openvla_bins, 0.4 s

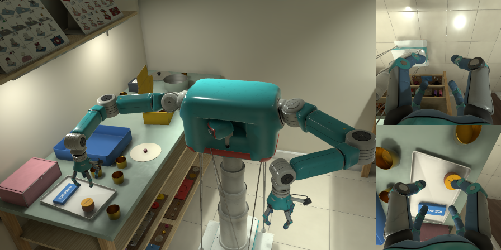R -454 251 1474, 8 85 52, -82 36 -46, 67, tips 0 -40 123, 40 0 123, 0 40 123, -40 0 123. L 323 333 1162, 8 85 53, 40 45 -79, 68, tips 0 41 123, 41 0 123, 0 -40 123, -40 0 123. Base. Camera 1084, -8 -85 -52

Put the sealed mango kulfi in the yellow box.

128 128 128 128 128 128 136 128 128 128 128 128 128 128 128 128 128 128 128 128 128 128 128 128 128 138 128 128 128 128 128 128 128 128 128 128 128 128 150 128 128
